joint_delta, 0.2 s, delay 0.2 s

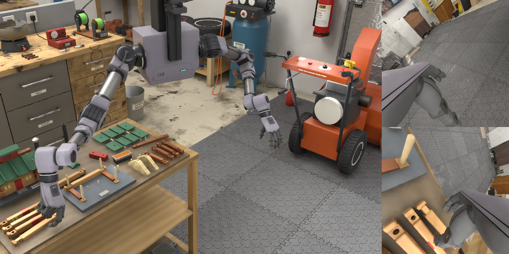R joints 47 39 43 29 -71 -69, 552 -700 795, -10 -53 -84, 82 44 -37, 60, tips 15 9 124, 24 85 125, 5 84 125, -11 41 66, -27 38 59. L joints -48 57 117 8 -30 50, 303 443 669, 0 0 -100, -100 0 0, 96, tips 15 12 123, 26 -105 124, 5 -106 125, -16 -106 122, -40 -102 103. Torso joints 334. Base. Camera 1726 -664 1755, -79 36 -49, 42 91 -1

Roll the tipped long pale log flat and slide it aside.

R505506529499469511501t500500500i500500500m500500500r500500500l500501500 L500500500500500501500 B500500500
